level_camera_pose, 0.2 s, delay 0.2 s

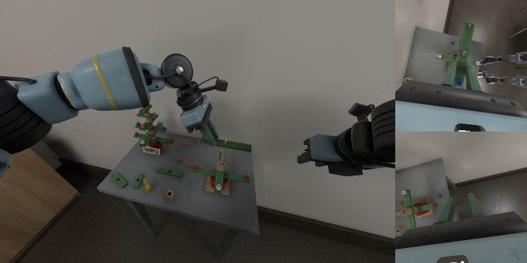R 309 286 233, 12 87 47, 97 -1 -24, 34. L 48 264 298, 48 87 -13, -25 -1 -97, 23. Base. Head 0 38. Camera 1298, 0 62 79, 100 0 0
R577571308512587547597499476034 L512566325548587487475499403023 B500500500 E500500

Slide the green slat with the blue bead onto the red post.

R577572308512587547597499476034 L512581325548587487475499403000
